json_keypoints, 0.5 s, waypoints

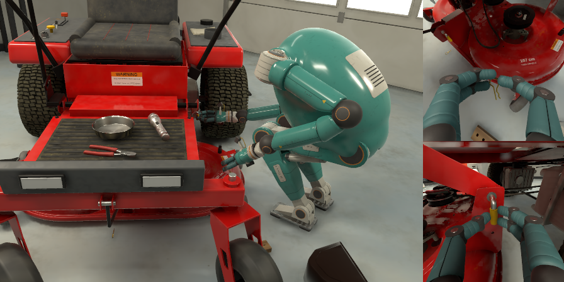R 685 -23 256, 82 57 -10, 57 -82 2, 9, tips 0 -13 145, 12 14 146, -12 13 146. L 235 343 295, 74 6 -67, -4 -99 -13, 7, tips 0 15 129, 12 -4 129, -12 -13 131. Base. Camera -508 1433 1086, 54 -71 -46, -78 -62 5
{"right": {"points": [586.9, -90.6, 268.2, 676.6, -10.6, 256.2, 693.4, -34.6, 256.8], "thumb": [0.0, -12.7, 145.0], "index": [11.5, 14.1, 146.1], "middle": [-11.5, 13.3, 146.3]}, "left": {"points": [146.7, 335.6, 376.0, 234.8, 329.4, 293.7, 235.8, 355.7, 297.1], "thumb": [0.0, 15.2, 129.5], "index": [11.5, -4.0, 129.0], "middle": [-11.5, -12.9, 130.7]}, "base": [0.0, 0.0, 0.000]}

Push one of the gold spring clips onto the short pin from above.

{"right": {"points": [587.9, -89.5, 267.2, 680.3, -13.2, 255.3, 691.7, -29.6, 255.7], "thumb": [0.0, -6.2, 142.4], "index": [11.5, 8.4, 143.7], "middle": [-11.5, 7.4, 144.3]}, "left": {"points": [146.7, 335.6, 376.0, 234.9, 332.6, 294.1, 235.7, 352.4, 296.6], "thumb": [0.0, 11.9, 127.7], "index": [11.5, -3.7, 128.8], "middle": [-11.5, -8.7, 128.6]}}
